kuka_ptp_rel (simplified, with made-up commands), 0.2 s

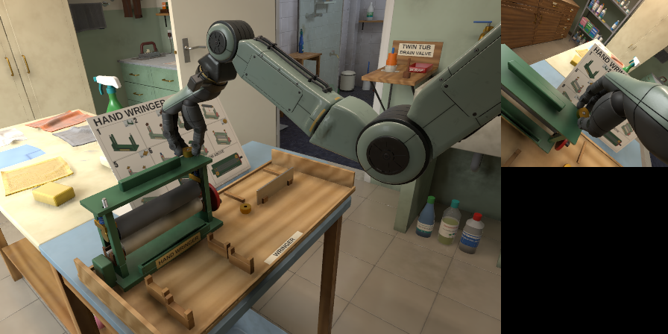R joints 49 32 88 4 -83 -5, 553 -493 986, 1 0 -100, 73 -69 0, 17, tips 15 38 147, 32 71 149, 8 76 149, -14 52 68. Torso joints 692. Base. Camera 540 224 1282, -16 -88 -45, -98 20 -4

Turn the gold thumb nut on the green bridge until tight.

PTP_REL {A1 -2.10, A2 -0.51, A3 0.89, A4 -6.76, A5 -0.20, A6 9.19}
GRIP(1.7)
